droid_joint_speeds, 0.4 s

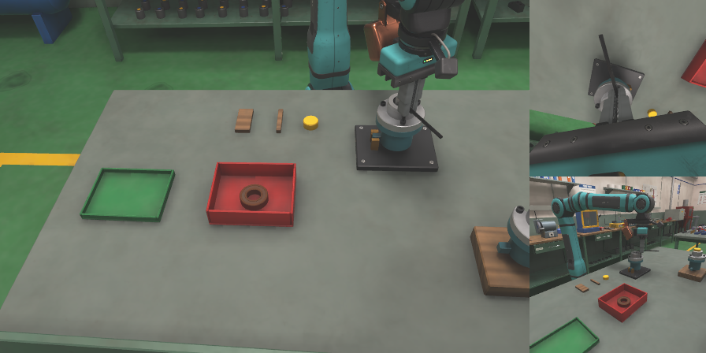R joints -19 -11 106 0 85 165, 514 154 141, -1 0 -100, 56 -83 0, 4. Camera 1178 55 662, -67 -16 -73, -16 98 -7

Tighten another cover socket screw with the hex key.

[-0.01, -0.02, 0.01, 0.00, -0.01, -1.96, 1.00]
